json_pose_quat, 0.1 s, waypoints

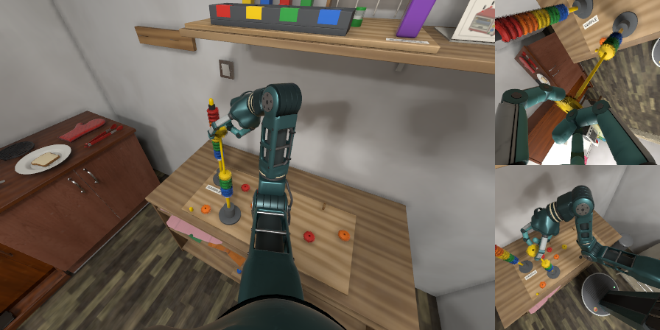R 512 285 497, -6 63 -78, -88 -40 -25, 48, tips 0 -30 141, -19 -11 99, -39 23 154. Base. Head 23 45. Camera 105 33 831, 65 28 -70, 40 -92 0
{"arm": {"position": [0.512, 0.285, 0.497], "rotation": [0.269, -0.812, 0.479, 0.198], "gripper": 0.048, "thumb": [0.000, -0.030, 0.141], "index": [-0.019, -0.011, 0.099], "middle": [-0.039, 0.023, 0.154]}, "base": [0.000, 0.000, 0.000], "head": [0.408, 0.780]}

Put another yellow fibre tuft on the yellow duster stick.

{"arm": {"position": [0.512, 0.285, 0.484], "rotation": [0.268, -0.811, 0.480, 0.200], "gripper": 0.033, "thumb": [0.000, -0.025, 0.140], "index": [-0.018, -0.011, 0.099], "middle": [-0.032, 0.019, 0.153]}, "head": [0.407, 0.789]}
